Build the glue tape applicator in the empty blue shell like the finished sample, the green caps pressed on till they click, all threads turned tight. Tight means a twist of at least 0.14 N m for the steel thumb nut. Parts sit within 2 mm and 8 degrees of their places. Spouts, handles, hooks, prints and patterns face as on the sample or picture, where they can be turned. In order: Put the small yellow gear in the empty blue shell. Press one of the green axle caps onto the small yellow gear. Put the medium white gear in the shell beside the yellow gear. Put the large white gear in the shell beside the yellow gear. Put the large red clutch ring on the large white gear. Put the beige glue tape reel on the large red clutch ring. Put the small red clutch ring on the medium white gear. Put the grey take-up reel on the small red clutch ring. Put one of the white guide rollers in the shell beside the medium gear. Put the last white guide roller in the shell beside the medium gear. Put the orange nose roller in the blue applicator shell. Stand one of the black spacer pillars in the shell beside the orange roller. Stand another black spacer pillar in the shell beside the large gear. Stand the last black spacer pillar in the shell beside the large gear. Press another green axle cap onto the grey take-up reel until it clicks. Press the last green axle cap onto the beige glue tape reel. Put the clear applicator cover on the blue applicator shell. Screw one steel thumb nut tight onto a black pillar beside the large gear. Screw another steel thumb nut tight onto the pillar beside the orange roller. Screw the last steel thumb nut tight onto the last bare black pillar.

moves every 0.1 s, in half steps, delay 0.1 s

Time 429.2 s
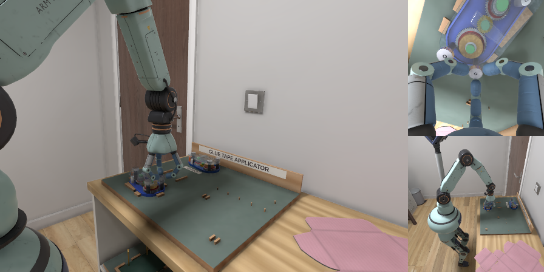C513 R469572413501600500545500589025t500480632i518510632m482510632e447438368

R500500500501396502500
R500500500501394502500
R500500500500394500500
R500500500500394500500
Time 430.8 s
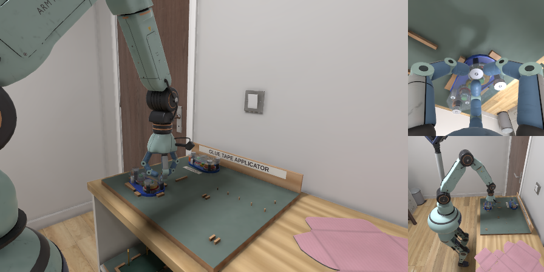C513 R469572413500600499438499421025t500480632i518510632m482510632e448438368

hold
R500500500500508500500t500505500i496498500m504498500
R500500500500516500500
R500500500500532500500m504498500
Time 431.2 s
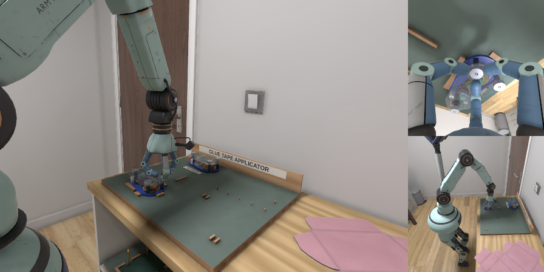C513 R469572413500600500437500423021t500482632i516510632m484509633e447438368

R500502500500550500500t500503500i496498500m504498500
R500502500500574500500t500499500i499500500m501499500
R499504498499594498500t500501499i497498498m503498498
R500506500499604498500t500502498i495498497m504497497
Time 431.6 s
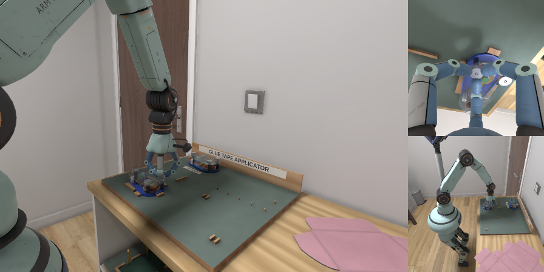C513 R469572413500600500414500450017t500485632i515508633m486508633e448438368

R500506500500608500500i496499498
R500506500500608500500
R500506500500608500500m503497498
R498506501499604498500
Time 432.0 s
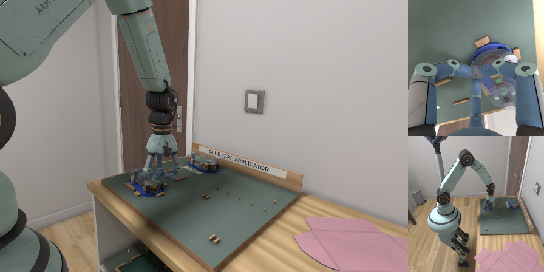C513 R469573413500600500404500527016t500484631i515508632m487508632e448438368

R498508501499606498500
R500508500500604500500
R500508500500606500500
R500508500500608500500
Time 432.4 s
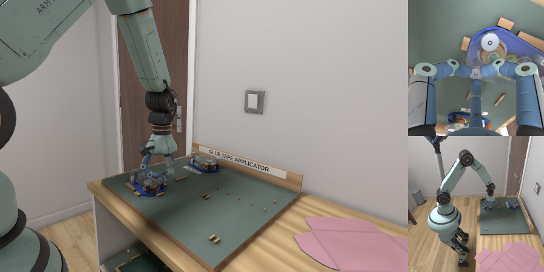C513 R469573413501600500450500587016t500484631i514507631m486508632e448438368

R498508501500608500500
R498508501499604498500
R500506500499606498500
R500506500500606500500
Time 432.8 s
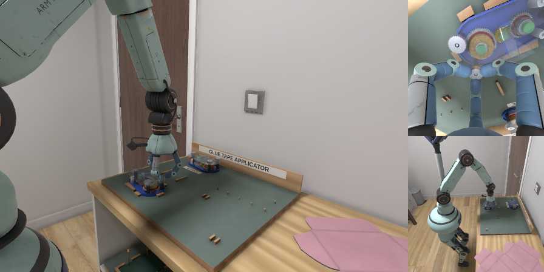C513 R469573412501600500537500593016t500484631i514507631m486508632e447439368

R500508500500608500500
R500506500500606500500
R498506501499608498500
R500506503499606498500
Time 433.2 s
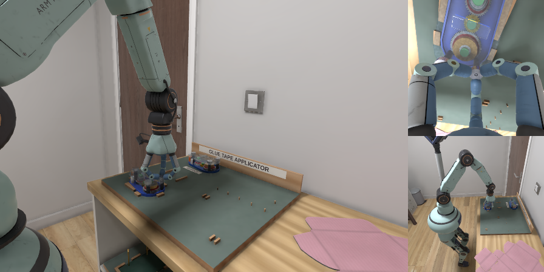C513 R469573412501600500592499538016t500484631i515507631m487509631e447439368

R500506500500606500500
R500506500500606500500i495501499m503494498
R500506500499606498500
R500506500499608498500t500503499i494501498m503492497
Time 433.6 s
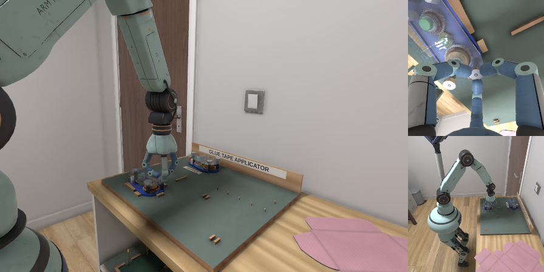C513 R469573413500600500592499462016t500484631i514507631m487510632e448439368

R500506500499608498500t500504498i493500497
R500504500500606500500
R500504500500608500500
R500504500499608498500m504491496
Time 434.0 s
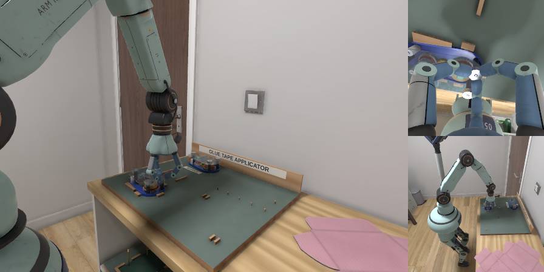C513 R469573413500600499546499411016t500484631i514506631m487509632e448439369

R498504501499600498500
R500500500501458502500
R500500500
R500502500500458500500
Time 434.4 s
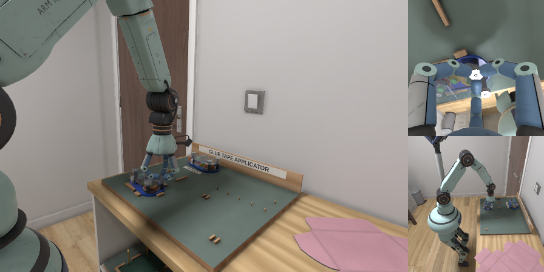C513 R469573412499600500519500402016t500484631i513508631m485506632e448439368

hold
hold
R500500500500496500500t500502499i498499499m504498498
R500498500500486500500t500499500i499500500m501500500
